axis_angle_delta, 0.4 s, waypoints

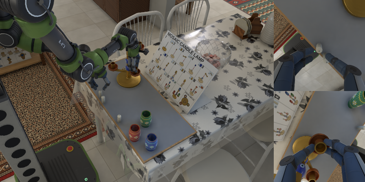R 579 -20 945, -2 -18 -98, -82 -56 11, 19, tips 0 -18 145, 12 19 146, -12 17 147. L 380 27 857, 1 0 -100, 70 -71 0, 29, tips 0 23 146, 12 -23 147, -12 -23 147. Base. Camera -28 -922 1892, 40 57 -72, 84 -54 3

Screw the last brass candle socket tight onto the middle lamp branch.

right position: -0.2 -0.1 0.3; rotation: -0.01 0.01 1.00 44.4; gripper: 2.9; thumb: 0.0 -0.7 0.0; index: 0.0 0.4 0.0; middle: 0.0 0.7 0.0
left position: 0.0 0.0 0.0; gripper: 2.9; thumb: 0.0 0.0 0.0; index: 0.0 0.0 0.0; middle: 0.0 0.1 0.0
base: 0.0 0.0 0.0
